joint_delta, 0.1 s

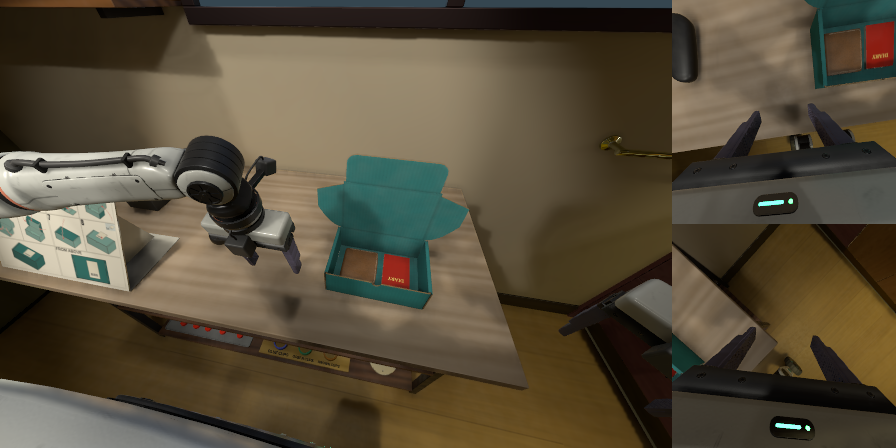R joints 64 85 -62 140 76 -97 106, 325 -373 150, 15 -21 -97, -80 -60 0, 103. L joints 89 56 -87 130 79 -88 74, 394 201 150, 21 0 -98, 0 -100 0, 88. Torso joints 370. Base. Head 12 45. Camera 150 17 542, 69 15 -71, 21 -98 0

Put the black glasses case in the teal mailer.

R500500500500500500500500 L485556502441492533368500 E500500
